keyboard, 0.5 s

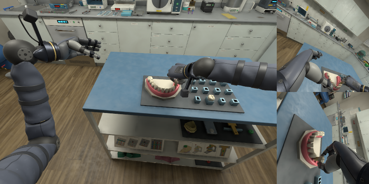R 195 424 485, 32 85 41, -79 0 61, 9, tips 15 29 124, 15 62 125, 6 44 66, -10 42 59, -22 41 54. L -159 234 454, 92 35 17, 20 -5 -98, 96, tips 15 12 123, 21 -106 124, 4 -106 125, -13 -107 122, -28 -104 102. Camera 524, 0 72 69, 100 0 0

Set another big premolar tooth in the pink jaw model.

R> f27 x9 thumb -1 -3 0 index -1 3 0
